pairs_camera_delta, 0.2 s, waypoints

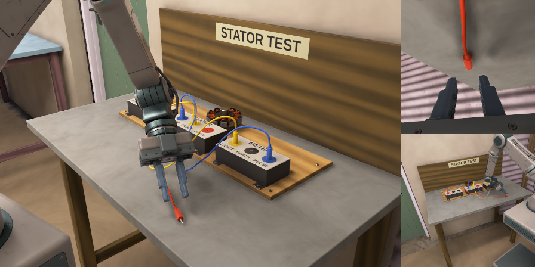R -51 121 786, 23 92 -32, 95 -14 27, 27. Base. Camera 491, -2 -90 -43

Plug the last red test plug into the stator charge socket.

position x=+1 y=+2 z=+0 rotation rx=+0.1 ry=+0.1 rz=-0.1 | base forward=+0 left=+0 turn_left=+0.0
